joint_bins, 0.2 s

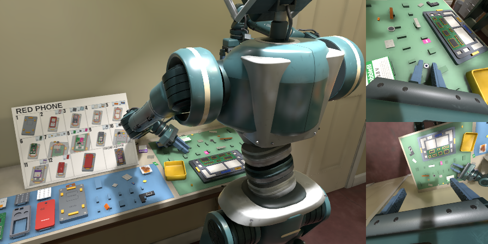R joints 90 35 -66 110 -81 113 -103, 396 -130 366, 0 0 -100, 0 100 0, 110. L joints 51 16 -67 44 108 -84 -111, 455 58 15, -44 -65 -62, -83 56 0, 21. Torso joints 473. Base. Camera -518 461 656, 84 -34 -44, -37 -93 0

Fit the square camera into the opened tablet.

128 128 128 128 128 128 128 255 129 135 126 146 123 134 140 48 128 128 128 128
